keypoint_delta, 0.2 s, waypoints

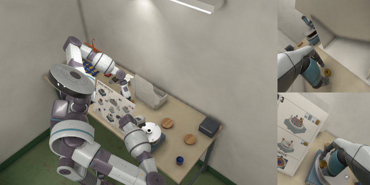R -61 1503 1064, 0 100 2, 72 -1 69, 11, tips 7 36 154, 38 79 155, 9 55 88. L -172 1594 1406, 0 100 0, -49 0 87, 25, tips 21 -26 153, 22 -89 155, 9 -54 93. Base. Camera 2440, -3 72 69, 100 4 0

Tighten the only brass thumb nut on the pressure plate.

R502499499505501509489501494t506519498i497483496m500500499 L500500500498500504502500496t500500500i500501500m500500500 B500500500
